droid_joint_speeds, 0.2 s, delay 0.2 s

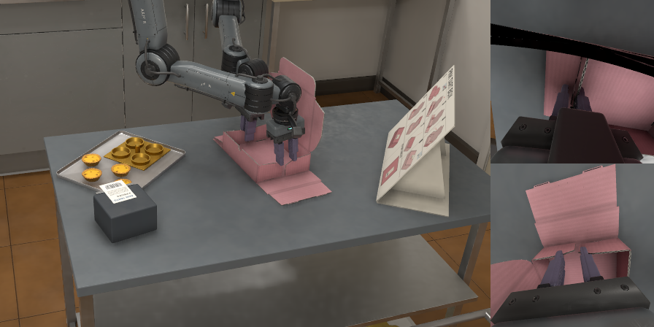R joints 3 0 -10 87 -46 -82 -91, 429 -109 61, 8 10 -99, -55 -83 -13, 32. L joints -7 5 -54 93 39 -87 73, 248 1 27, -3 2 -100, 84 -55 -4, 17. Torso joints 594. Base. Camera 1051 -1632 1006, -38 77 -51, 88 47 6

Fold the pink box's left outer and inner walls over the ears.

[0.00, 0.00, 0.00, 0.00, 0.00, 0.00, 0.00, 0.64, 0.00, 0.00, 0.00, 0.00, 0.00, 0.00, 0.00, 1.00, 0.000, 0.000, 0.000, 0.00]
